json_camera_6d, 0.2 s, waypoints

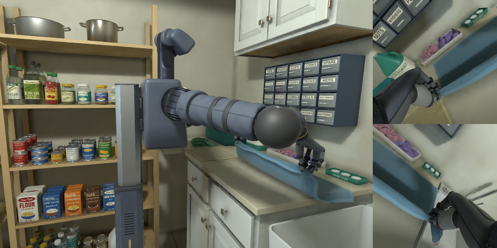R 444 164 798, -1 99 13, 95 -3 31, 0, tips 15 38 126, 21 51 126, 4 51 125, -12 47 122, -28 48 109. L 305 102 1244, -1 99 13, -95 3 -31, 0, tips 15 -38 125, 21 -53 126, 4 -52 125, -12 -47 122, -28 -49 109. Base. Camera 1286, 1 -99 -13
{"right": {"position": [0.444, 0.164, 0.798], "rotation": [-0.314, -0.132, 0.940, 0.949, -0.029, 0.313], "gripper": 0.000, "thumb": [0.015, 0.038, 0.126], "index": [0.021, 0.051, 0.126], "middle": [0.004, 0.051, 0.125], "ring": [-0.012, 0.047, 0.122], "little": [-0.028, 0.048, 0.109]}, "left": {"position": [0.305, 0.102, 1.244], "rotation": [0.316, 0.131, -0.940, -0.949, 0.032, -0.315], "gripper": 0.000, "thumb": [0.015, -0.038, 0.125], "index": [0.021, -0.053, 0.126], "middle": [0.004, -0.052, 0.125], "ring": [-0.012, -0.047, 0.122], "little": [-0.028, -0.049, 0.109]}, "base": [0.000, 0.000, 0.000]}

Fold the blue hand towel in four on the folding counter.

{"right": {"position": [0.461, 0.155, 0.803], "rotation": [-0.313, -0.131, 0.941, 0.950, -0.031, 0.312], "gripper": 0.000, "thumb": [0.019, 0.074, 0.108], "index": [0.019, 0.030, 0.117], "middle": [0.005, 0.042, 0.121], "ring": [-0.012, 0.047, 0.122], "little": [-0.028, 0.049, 0.109]}, "left": {"position": [0.322, 0.093, 1.248], "rotation": [0.316, 0.130, -0.940, -0.949, 0.033, -0.314], "gripper": 0.000, "thumb": [0.019, -0.072, 0.108], "index": [0.020, -0.033, 0.118], "middle": [0.005, -0.043, 0.121], "ring": [-0.012, -0.047, 0.122], "little": [-0.028, -0.050, 0.109]}, "base": [0.000, 0.000, 0.000]}
